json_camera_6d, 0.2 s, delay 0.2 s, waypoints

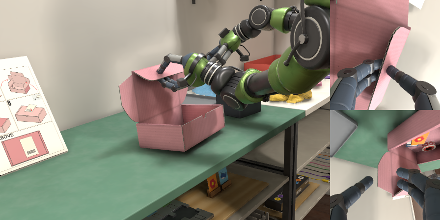R 131 -142 1217, -71 70 3, 20 24 -95, 40, tips 0 -29 145, 12 28 146, -12 28 147. L -6 -100 1053, -76 5 64, -31 -90 -30, 4, tips 0 11 144, 12 -8 145, -12 -13 146. Base. Camera 1189, -6 -96 -26
{"right": {"position": [0.131, -0.142, 1.217], "rotation": [0.671, 0.673, 0.311, 0.199, 0.240, -0.950], "gripper": 0.040, "thumb": [0.000, -0.029, 0.145], "index": [0.012, 0.028, 0.146], "middle": [-0.012, 0.028, 0.147]}, "left": {"position": [-0.006, -0.100, 1.053], "rotation": [-0.566, 0.428, -0.705, -0.310, -0.903, -0.299], "gripper": 0.004, "thumb": [0.000, 0.011, 0.144], "index": [0.012, -0.008, 0.145], "middle": [-0.012, -0.013, 0.146]}, "base": [0.000, 0.000, 0.000]}

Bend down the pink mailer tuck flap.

{"right": {"position": [0.132, -0.142, 1.217], "rotation": [0.674, 0.671, 0.310, 0.200, 0.238, -0.950], "gripper": 0.040, "thumb": [0.000, -0.029, 0.145], "index": [0.012, 0.029, 0.147], "middle": [-0.012, 0.029, 0.146]}, "left": {"position": [-0.008, -0.098, 1.054], "rotation": [-0.561, 0.430, -0.707, -0.318, -0.901, -0.295], "gripper": 0.012, "thumb": [0.000, 0.017, 0.144], "index": [0.012, -0.017, 0.146], "middle": [-0.012, -0.021, 0.146]}, "base": [0.000, 0.000, 0.000]}
